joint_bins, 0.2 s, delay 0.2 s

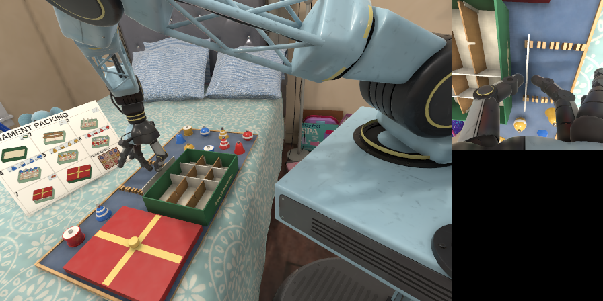R joints -48 63 -49 94 -121 -58 131, 727 202 93, -8 5 -100, 91 40 -6, 14, tips 0 -20 176, 30 124 157, 0 17 178, -30 124 157. Torso joints 473. Base. Camera 9 462 570, 64 -55 -54, -70 -70 -12

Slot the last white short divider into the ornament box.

129 130 129 127 129 129 128 22 128 128 128 128 128 128 128 128 128 128 128 128 128 128 128 128
